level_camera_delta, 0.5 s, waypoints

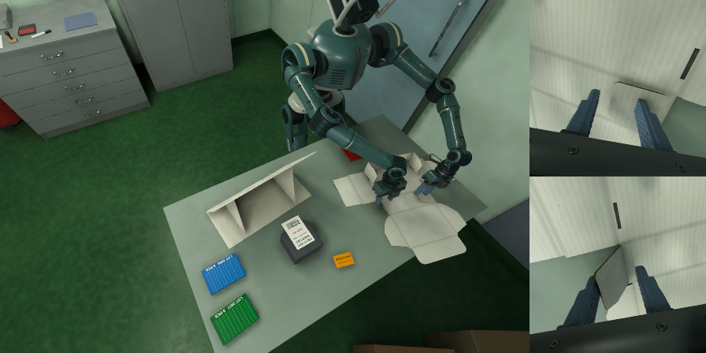R 504 931 508, 16 98 -9, 95 -12 28, 45. L 692 960 559, -26 94 -20, 93 30 22, 45. Base. Camera 988, 1 83 55, 100 -1 0

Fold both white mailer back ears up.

R568509519504498486499 L497508500500500501500 B500500500
